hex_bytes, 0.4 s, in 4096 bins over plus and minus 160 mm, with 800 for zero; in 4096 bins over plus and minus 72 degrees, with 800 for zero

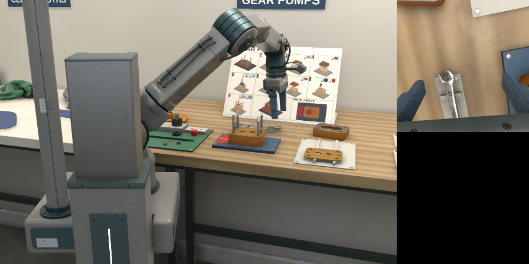R 273 416 1506, 10 99 -5, -42 0 -91, 100. Camera 492, 0 31 95, 100 1 0

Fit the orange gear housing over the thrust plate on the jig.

D186CA8E77EB87E865186
